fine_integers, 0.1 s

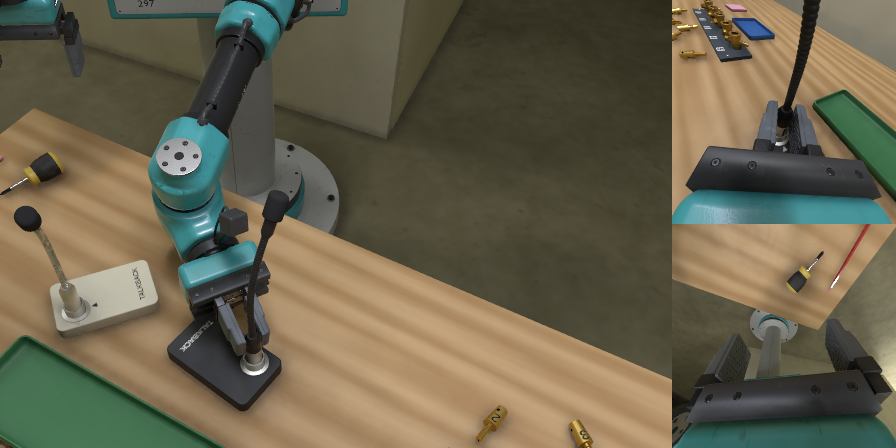R 625 -233 994, 0 0 -100, 0 -100 0, 94. L 978 33 869, 91 37 -20, 38 -93 0, 18. Camera 1402 61 1557, -64 10 -76, 9 99 4
62542,-23273,99419,-31412,-2,3,9400,97828,3270,86913,-22216,-4365,-18049,1801

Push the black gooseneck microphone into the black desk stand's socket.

62552,-23271,99414,-31411,-2,4,9400,97825,3282,86180,-22236,-4354,-18012,26
